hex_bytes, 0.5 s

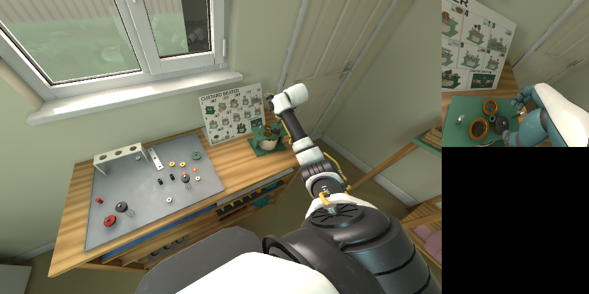R 303 484 628, 1 100 0, 29 0 96, 46, tips 15 16 125, 24 77 126, 6 77 125, -10 40 66, -21 39 59. Base. Head -25 48. Camera 1542, 0 74 67, 100 0 0

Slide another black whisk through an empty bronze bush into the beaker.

CD75817F57FF7F146684B800800800800800800800800800800800800800800800800800800800800
